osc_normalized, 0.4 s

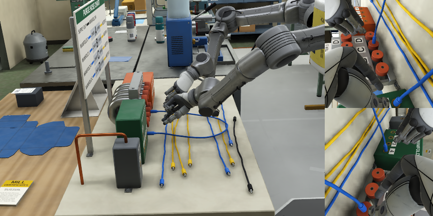R 754 -28 94, 75 -19 -63, 21 98 -3, 6, tips 16 34 135, 17 67 135, 7 47 80, -11 43 72. L 758 186 96, 77 17 -62, -20 98 1, 6, tips 16 -35 134, 17 -67 136, 6 -48 80, -11 -43 71. Base. Camera 701 1628 724, 4 -93 -37, -100 -2 -5

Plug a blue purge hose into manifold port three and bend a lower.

[-0.147, -0.088, 0.021, 0.019, -0.036, -0.458, 0.87, 0.000, 0.000, 0.000, 0.000, 0.000, 0.000, 0.000, 0.000, 0.000, 0.000, 0.000, 0.000, -0.141, 0.015, 0.023, -0.014, -0.022, 0.448, 0.87, 0.000, 0.000, 0.000, 0.000, 0.000, 0.000, 0.000, 0.000, 0.000, 0.000, 0.000, 0.000, 0.000, 0.000, 0.000]
